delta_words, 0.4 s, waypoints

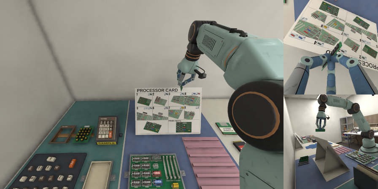R 218 274 510, -1 97 24, -99 -5 15, 0, tips 0 -8 145, 4 5 145, -6 5 144. Base. Camera 600, 0 56 83, 100 0 0

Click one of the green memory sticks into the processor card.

R left 45 down 95 near 119 tipnear 3 ccw 5 tipright 2 open 25t500525483i477480478m524484479 B500500500
